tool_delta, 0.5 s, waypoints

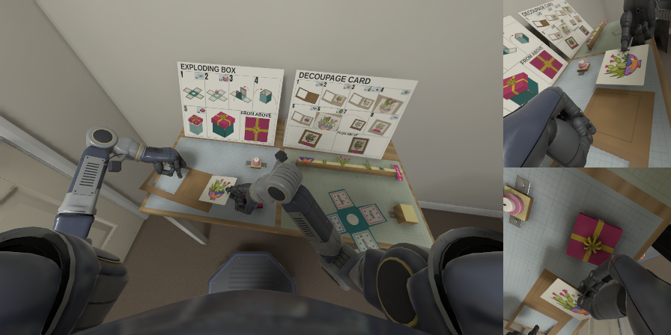R -68 499 242, -87 36 33, 33 93 -13, 0, tips 15 40 125, 24 53 126, 6 52 126, -10 41 61, -21 40 55. L -263 528 320, 26 94 -20, -90 16 -42, 0, tips 21 -44 80, 18 -45 124, 6 -44 74, -10 -40 66, -22 -38 60. Base. Head 0 56. Camera 581, 0 83 56, 100 0 0

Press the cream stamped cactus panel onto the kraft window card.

R505493545500499500500t500506498i499497498m500497499r500499501l500499501 L506496502501499496500t500500500i500499500m500500500r500501500l500500500 E501499
